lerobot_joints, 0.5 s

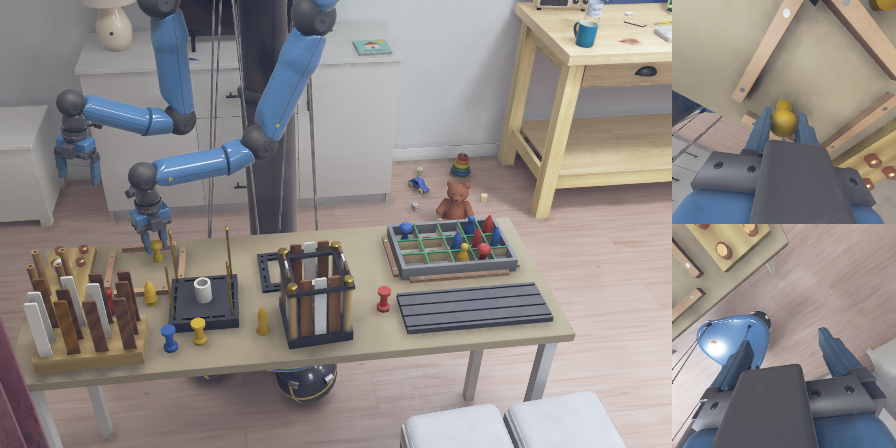R joints 40 -8 128 0 -114 -40, 312 -410 161, 8 -7 -99, 0 -100 7, 94. L joints -47 21 72 0 -93 96, 412 -135 50, 0 0 -100, 76 -65 0, 35. Torso joints 736. Base. Camera 1713 734 1226, -78 -21 -59, -28 96 1
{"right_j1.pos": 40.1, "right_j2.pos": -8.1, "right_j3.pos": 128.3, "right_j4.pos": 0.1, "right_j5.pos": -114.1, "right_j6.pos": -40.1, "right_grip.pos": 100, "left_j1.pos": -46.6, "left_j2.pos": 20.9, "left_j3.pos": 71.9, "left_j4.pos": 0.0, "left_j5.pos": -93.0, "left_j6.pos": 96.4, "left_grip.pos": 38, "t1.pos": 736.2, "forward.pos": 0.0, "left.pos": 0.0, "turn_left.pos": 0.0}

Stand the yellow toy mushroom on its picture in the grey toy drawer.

{"right_j1.pos": 40.1, "right_j2.pos": -8.1, "right_j3.pos": 128.3, "right_j4.pos": 0.1, "right_j5.pos": -114.1, "right_j6.pos": -40.1, "right_grip.pos": 100, "left_j1.pos": -46.0, "left_j2.pos": 19.9, "left_j3.pos": 81.7, "left_j4.pos": -0.1, "left_j5.pos": -101.7, "left_j6.pos": 95.7, "left_grip.pos": 27, "t1.pos": 736.3, "forward.pos": 0.0, "left.pos": 0.1, "turn_left.pos": 0.0}
